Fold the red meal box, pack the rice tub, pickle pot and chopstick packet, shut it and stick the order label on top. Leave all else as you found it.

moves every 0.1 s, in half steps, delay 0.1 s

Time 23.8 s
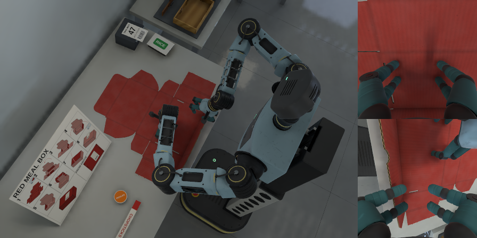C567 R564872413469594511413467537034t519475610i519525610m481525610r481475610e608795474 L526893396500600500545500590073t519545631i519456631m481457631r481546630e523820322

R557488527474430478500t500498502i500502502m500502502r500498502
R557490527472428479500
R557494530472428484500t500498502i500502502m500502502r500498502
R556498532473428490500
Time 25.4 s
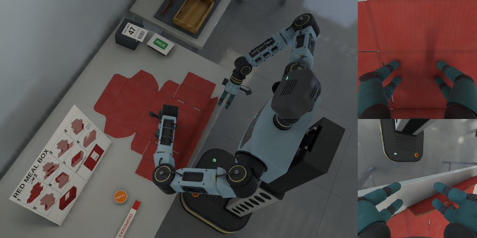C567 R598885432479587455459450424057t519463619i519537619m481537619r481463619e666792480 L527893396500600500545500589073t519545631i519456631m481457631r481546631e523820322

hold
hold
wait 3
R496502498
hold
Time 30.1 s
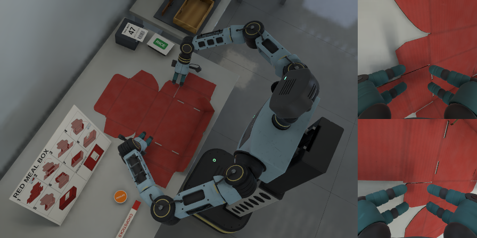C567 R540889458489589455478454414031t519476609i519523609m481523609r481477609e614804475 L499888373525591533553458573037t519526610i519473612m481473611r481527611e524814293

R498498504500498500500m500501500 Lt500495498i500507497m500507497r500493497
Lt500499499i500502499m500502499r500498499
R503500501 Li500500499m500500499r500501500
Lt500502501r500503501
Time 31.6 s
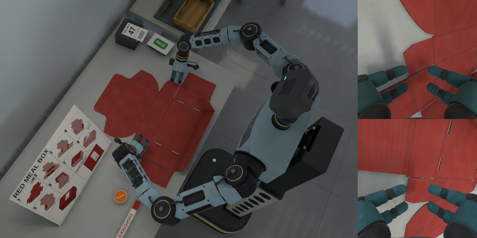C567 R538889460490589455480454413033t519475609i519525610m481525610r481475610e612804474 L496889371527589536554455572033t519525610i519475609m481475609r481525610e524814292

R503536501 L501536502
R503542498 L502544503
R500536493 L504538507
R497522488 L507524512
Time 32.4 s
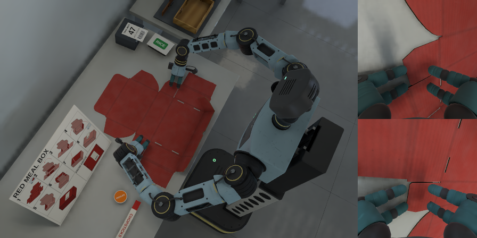C567 R538896458490589456480454413033t519475609i519525610m481525610r481475609e609809470 L497896373527589536554455571033t519525610i519475609m481475609r481525610e525818297

R497476488497500502500 L507476512505500497500
R496466486492498502500e500484507 L508466514507502496500
R494456482490498503500r500503498 L511458515509502495500i500503498
R493454476490498503500r500504497 L514454520509502495500i500504497
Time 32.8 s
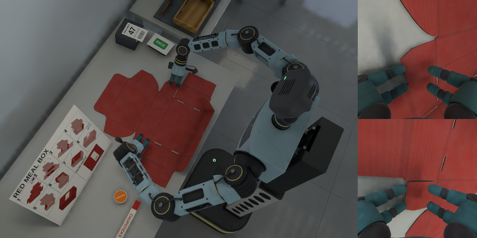C567 R537893458489589455478454414033t519475609i519525610m481525610r481472612e610807472 L497893374528589537553454571037t519525610i519472612m481475609r481525610e524817296

R490454471488496503500r500505496 L515454526510502494500i500506495
R488458463488496503500r500506495 L519458533509504492500
R489468465488496503500r500506495 L519468533509506492500i500506495
R501498495494496501500 L506498503504504495500i500504497
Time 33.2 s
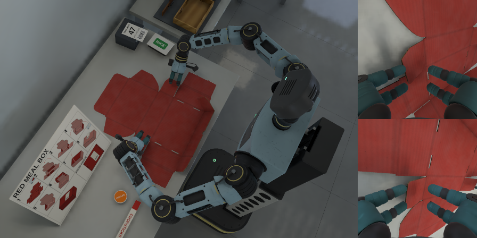C567 R536885456487586451479449417033t519475609i519525610m481525610r481475609e612804474 L498885376529587541551450570034t519525610i519475609m481475609r481525610e524815294

R518528527499496498500r500500501 L492528470499504498500i500501501
R522558534r500498503 L487558461i500499503e503512505
R516572523502498499500r500498503 L491572473i500498503e504518519
R508556509r500498503 L497556488i500497503
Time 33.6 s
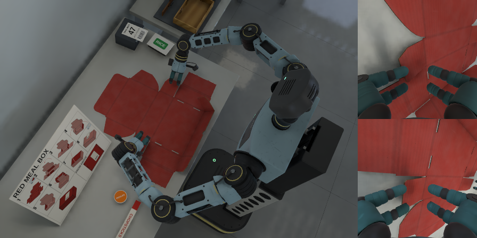C567 R537888457487585449480448417033t519475609i519525610m481525610r481478606e612806473 L498888374531586541552449568030t519525610i519478607m481475609r481525610e524816294

R504532502r500498502 L501532495
hold
hold
hold
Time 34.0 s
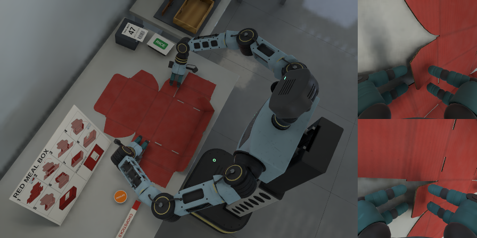C567 R538895459488585450480448417033t519475609i519525610m481525610r481476609e610810470 L497895373531586540552449568033t519525610i519476609m481475609r481525610e525818296

R489496481500506500500 L505498532493480500500
R476494467500512500500 L508496558486462496500m500501500
R474484467500516500500 L510490557485468490500t500498498i500504498m500504498r500496498
R481474476500518500500e501480509 L509482536488486484500t500496499i500504499m500505500r500496499
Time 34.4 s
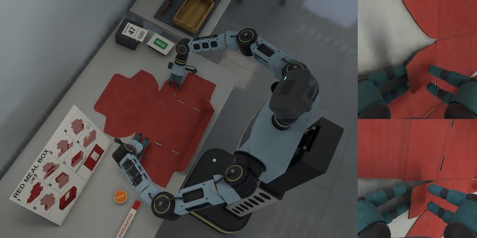C567 R536895456487586450478448417033t519475609i519525610m481525610r481475609e609810470 L497895377529587540546451574033t519525610i519476609m481476609r481525610e524818298

R487468482503518501500 L508478518493504476500t500495500i500504500r500496500
R491468484504518500500 L510476510497512474500t500498499i500503499m500502499r500498499
R492470482503516498500 L511478507500516472500t500496497i500508495m500508495r500492495
R494474482503514498500 L510478506500516472500t500495495i500510493m500510493r500490493
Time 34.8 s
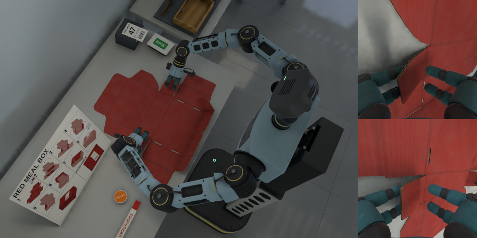C567 R533891453482586453469449419033t519475609i519525610m481525610r481475609e610806472 L499892382537586536537451579025t519521609i519479609m481479609r481521609e523818305

R492476482503510498500 L510482506501516474500t500492495i500513491m500514491r500487491
R493480483502508499500 L507486505502514476500t500493495i500509494m500510493r500491494
R494482482502504499500 L505492501502512480500i500505497m500506496r500494497
R494484482503502498500 L504496500503508485500t500497496i500501500m500502500r500498500
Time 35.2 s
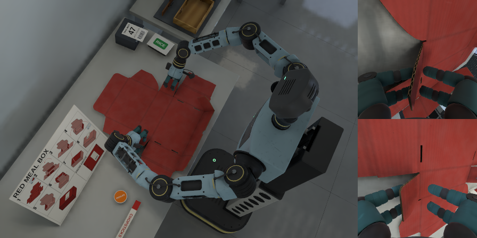C567 R531887451479587456463451421034t519475609i519525610m481525610r481475609e611803474 L500889382553578533536445575008t519515606i519491602m481490602r481510602e522819314

R493482476506500499500 L503498498501506490500m500501500
R489482469506500499500 L502498496r500501501
R484482456510500497500 L502500496r500499500
R477486444513500495500e456480477 Lt500497495i500502499m500503498r500498498
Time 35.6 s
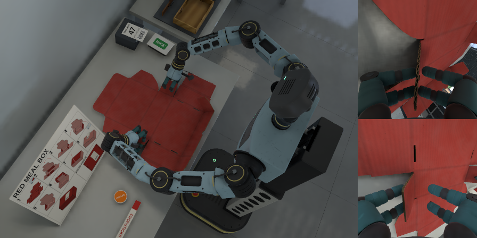C567 R529884446480589459462454420034t519475609i519525610m481525610r481475609e608800473 L500889382560574531535441573006t519514606i519492601m481491602r481509602e523819320

R470496432518500492500e438478462 Lt500491494i500508497m500509496r500491496
R468510426522500490500 Lt500489494i500509497m500510496r500491496
R470528428523500489500r500500501 L501498497t500490494i500509497m500510496r500491496
R474540434523500489500 Lt500493496r500491495
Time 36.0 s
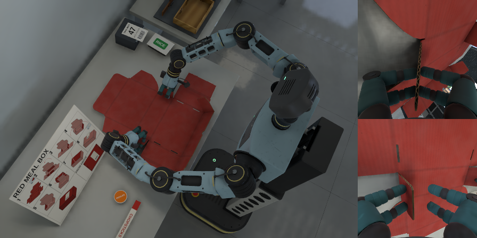C567 R525884437484593466460463416034t519475609i519525610m481525610r481475609e601798469 L500889382560574531535441573000t519510605i519495601m481493602r481507602e523819320

R479546448520500491500 Li500508495m500510494
R487546461515500494500r500501500 Lm500509493r500490493
R493536476 Lm500510492
R497522488504500500500 Lr500490492
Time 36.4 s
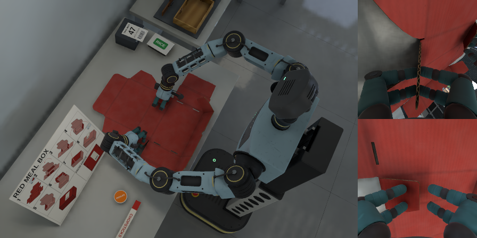C567 R520892428490597478458476412034t519475609i519525610m481525610r481475610e590801457 L500889382560574531535441573000t519509606i519495603m481494604r481507604e523819320

R500512496 Li500508494
R503500501
R507480508497500502500
R511456519493500504500e522474534
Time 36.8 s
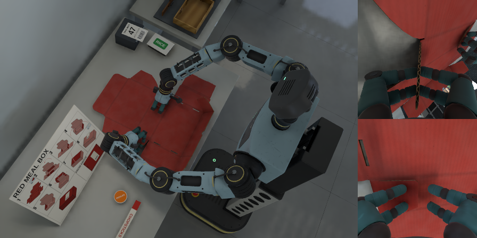C567 R520894427490597479458477412034t519475609i519525610m481525610r481475610e590802456 L500889382560574531535441573000t519509606i519495603m481494604r481507604e523819320

R518440536488500507500e535468552
R526434549482500508500e551470563
R529438557480500509500e554478561
R532444560482500508500
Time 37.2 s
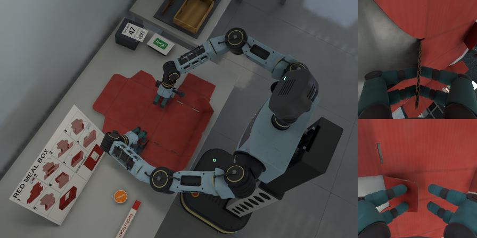C567 R522886432487596474459471414034t519475609i519525610m481525610r481476610e595797463 L500889382560574531535441573000t519509606i519495603m481494604r481507604e523819320

R551448563482498508500
R570452568482498508500
R591468572483496507500
R603488574487494505500
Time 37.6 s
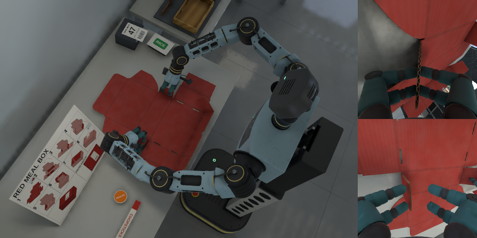C567 R531876443482591463461459418034t519475609i519525610m481525610r481476610e613794477 L500889382560574531535441573000t519509606i519495603m481494604r481507604e523819321

R612510574492494502500e602502540
R615524570494494501500e591502530
R610542559e584508521 Lt500495496i500508493m500510491
R602560545497500499500 L502498499499500503500
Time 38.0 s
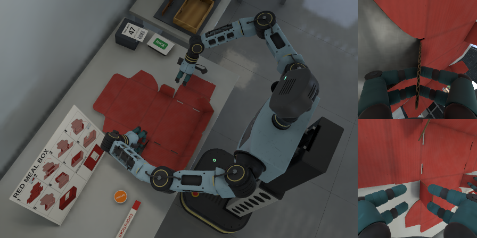C567 R546877454481589458465454418034t519475609i519525610m481525610r481476610e626794482 L500889382560574531535441573000t519509606i519495603m481494604r481507604e523819321

R588574528497504499500 L505496497504500511500
R572580516499506498500 L509492495510500524500
R548576507 L516490491520500542500
R526562501502504499500 L522486487526500557500
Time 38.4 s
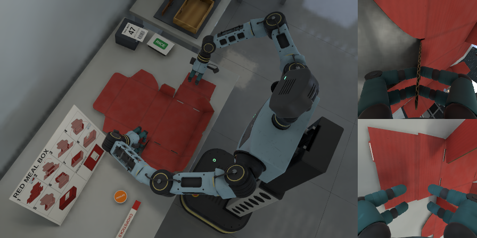C567 R561888460480588457464452420034t519475609i519525610m481525610r481476610e637797483 L501889382556577532538442572000t519509606i519495603m481494604r481507604e523819315

R511540498 L529486483534500570500e524476350
Rr500499500 L536486482538500582500
L540488481542500589500t500495497i500509491
Rr500497501 L544492484544502592500i500510489r500489492
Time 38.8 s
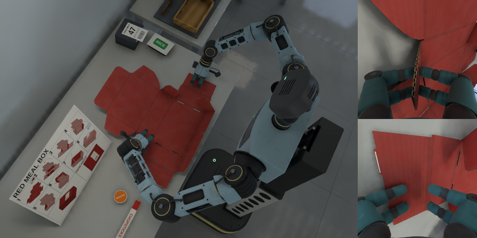C567 R564895460480588458462453420032t519476608i519525610m481525610r481477609e637800482 L503888380526586545558449564000t519508606i519494605m481494603r481508603e525816292

Rt500498502 L544496488544504588500e561498407
Rt500497502r500496502 L543498491544506583500e579528424
Rr500495502 L541502495543506582500i500511488m500509492e604562440
R502504499498500501500t500496503 L537508497540506581500
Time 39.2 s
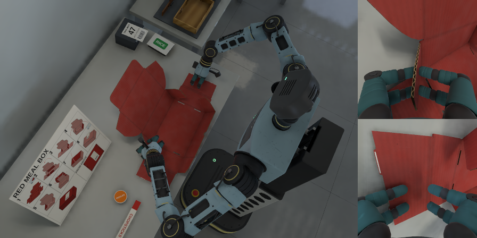C567 R565895460480589458462454420032t519477608i519525610m481525610r481477608e637801482 L508888377485575564579470554000t519508606i519494604m481495603r481508603e535815275

R500500500r500495502 L534516494538504577500
R499484505498502501500 L525524488532500571500t500497498m500508493
R496472516498506501500t500497503r500496503 L517532478522496559500
R490466538498514501500r500498501 L511534475512494541500m500508494
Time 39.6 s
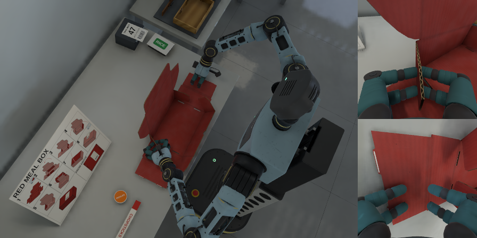C567 R564894461480589458462453420035t519474610i519525610m481525610r481475610e638800483 L513888379460542581589496546000t519508606i519495603m481495603r481508604e567835270

R484468560498522501500t499500500r500499500 L509528479
R478474578500528500500t500502498r500501499e499488503
R479482575500528500500 L502514492499498505500m500509492
R483490551r500501499
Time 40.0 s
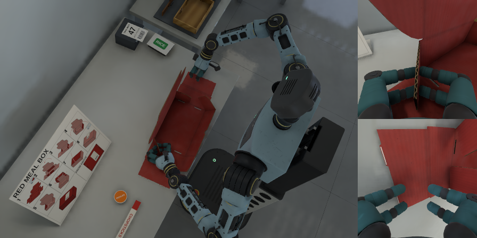C567 R563890469475588460454453425035t518473611i519525610m481525610r481474610e639798483 L514891376454533582588505548000t519508606i519495604m481495603r481508604e578840273

R492494526
Li500511488m500508493
Lt500494494i500509493m500508494r500490493
hold
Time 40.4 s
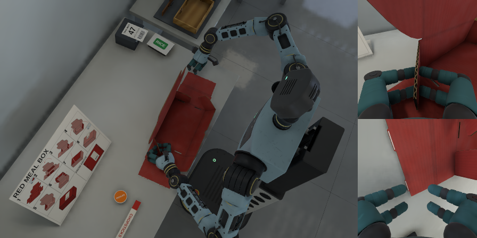C567 R561889476472588462448453429034t519475609i519525610m481525610r481475609e638798483 L514891376453533582588506548000t519508606i519495604m481495603r481508604e578840273

hold
Lt500495495
R498498497
R497498495
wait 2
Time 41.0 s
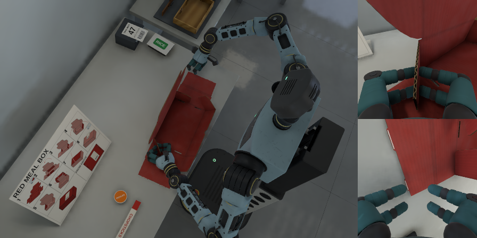C567 R560889476472588462448453429034t519475609i519525610m481525610r481475609e638798483 L514891376453534582588506548000t519508605i519494604m481495603r481508604e578840273

hold
hold
L500516493
L500518493
hold
L500520493
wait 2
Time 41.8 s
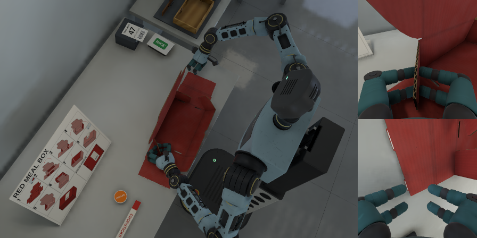C567 R560889476472588462448453429034t519475609i519525610m481525610r481475609e638798483 L514891376453534582588506548000t519508605i519494604m481495603r481508604e578840273

hold
R496518500500496500500 L500520493
R492534502500494500500
R489540497500494500500
R491534492
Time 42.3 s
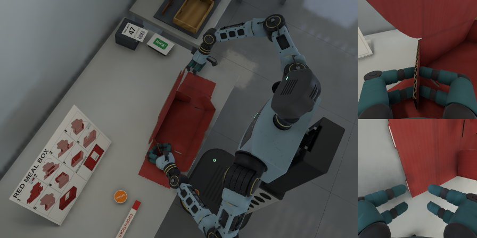C567 R560892476473588461450452428034t519475609i519525610m481525610r481475609e636799483 L514891376453534582588506548000t519508605i519494604m481495603r481508604e577840273

R492522486
R493512483
R494504485
R495500487499500498500
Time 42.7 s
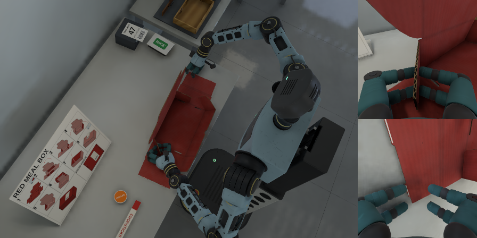C567 R558896475473588461450453427033t519475609i519525610m481525610r481475609e633802482 L514891376453534582588506548000t519508605i519494604m481495603r481508604e577840273

R495494491490500490500
R494492494479500480500
R493488495470502471500
R493486495463502464500
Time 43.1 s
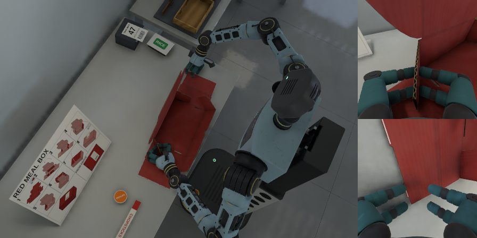C567 R558895474479587455447451430034t519474610i519525610m481525610r481475609e631803481 L514891376453534582588506548000t519508605i519494604m481495603r481508603e577840273

R493486495459504461500
R492488493461502460500
R493492488472486472500t500501499
R496494481485470483500
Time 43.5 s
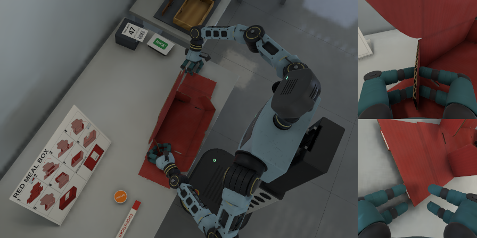C567 R558893474498577436436450442034t519474610i519525610m481525610r481476609e612812471 L514891376453534582588506548000t519508605i519494604m481495603r481508603e577840273

R501492474494458494500r500499501e406536406
R503492473497464499500t500501499e439520438
Re472510468
hold
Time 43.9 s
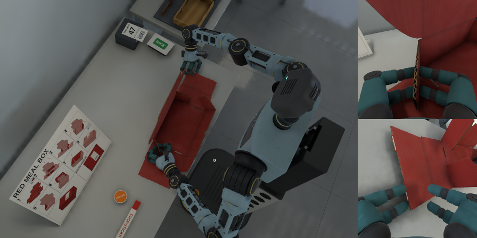C567 R559892472513575435448449432034t519475609i519525610m481525610r481475610e600816460 L514891376453534582588506548000t519508605i519494604m481495603r481508603e577839273

Rt500501500
L500520496
hold
hold
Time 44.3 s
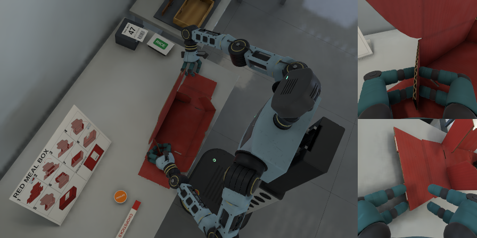C567 R559892472514575435449449431034t519475610i519525610m481525610r481475610e600816460 L514891376453534582588506547000t519508605i519494604m481495603r481508603e577839273

R495500484502478508500
R497498479505456516500t500502499
R497498474506438522500
R497498474505436525500 L500518496502498499500
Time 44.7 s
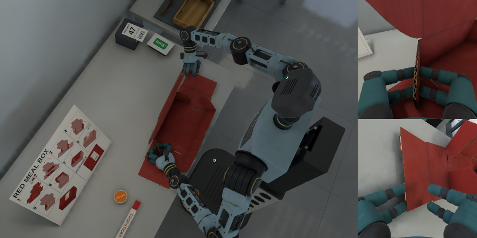C567 R560892471519577439462448423034t519474610i519525610m481525610r481475610e602815462 L514891376453534582588506547000t519508605i519494604m481495603r481508603e577839273

R497496479508458534500 L496512498498498492500
R497490479510488545500r500501499 L495504499493498481500
R493478476510520550500e643460591 L494502501490500476500i500509494r500490494
R492466474508540549500r500503498e643460574 L494500501489500474500i500508495
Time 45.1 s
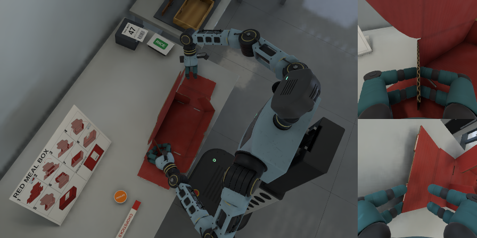C567 R559891468516584448488449415032t519476608i519525610m481525610r481473611e611811470 L514891376456539581588501548000t519508604i519495602m481495603r481508604e573837271

R492466479503536537500t500500502r500503497 L495500499492500482500r500489492
Rr500504496
Rt500500502r500501499 L500504496
Rt500499501 Lm500508493r500489491
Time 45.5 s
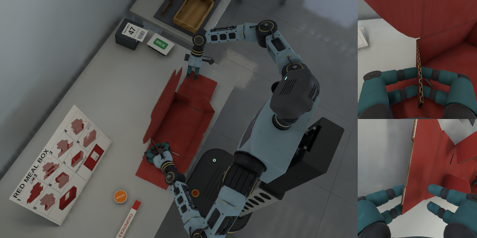C567 R557887466491586450484449416032t519476609i519525610m481525610r481475609e629806480 L513891376460546579588494548000t519508605i519494602m481495604r481508605e562832269

Rt500499500
Lt500495497i500508496r500489490
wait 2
R504500500 Lt500495496
hold
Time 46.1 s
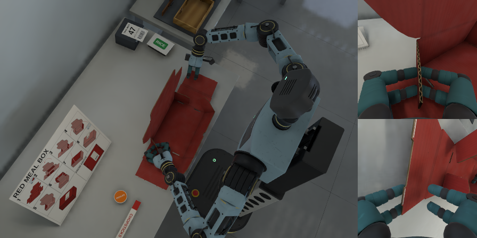C567 R558887466490586449483448416033t519475610i519525610m481525610r481475609e631806480 L513891376460546579588494548000t519508605i519494603m481495604r481508605e561831269

R503500501
Rr500501500
Lr500489489
hold
Lm500509492
R505484488498514501500 L502504499497498499500i500508496
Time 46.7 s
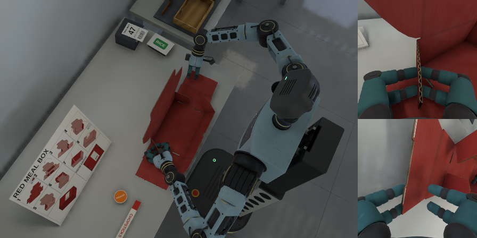C567 R558887466490586449483448416033t519475610i519525610m481525610r481475610e631806480 L513891376460546579588494548000t519508605i519494603m481495604r481508605e561831269

R506458466494538501500 L502504499497498495500
R511432447489548504500 L502504499496500493500
R516412433482536506500
R517408430476518510500 Li500507497
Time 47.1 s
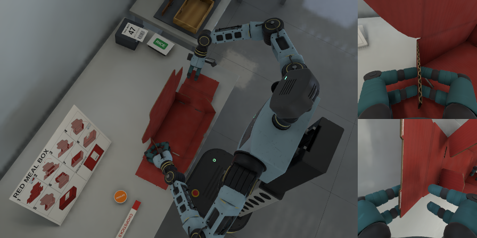C567 R558882462481584450471446421033t519475610i519525610m481525610r481475610e638803482 L513890376461547579588493548000t519508605i519494603m481495604r481508604e560831269

R514416429472506512500
R504426431469500514500t500499500
R490434432464498514500e512496500
R479440431462498515500i500501501r500501500e500500500
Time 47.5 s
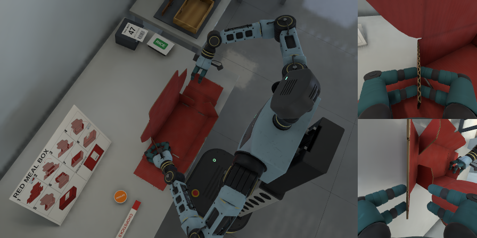C567 R560868450472575440469434432033t519475610i519525610m481525610r481475610e647800483 L514890376462548579588492547000t519508605i519495603m481495604r481508604e558830268

R473448430461498516500
R476458438465500516500 L499508498501498506500
R481472451473500513500r500501500 L502510499507498519500
R488482468482500508500 L505516497510498529500
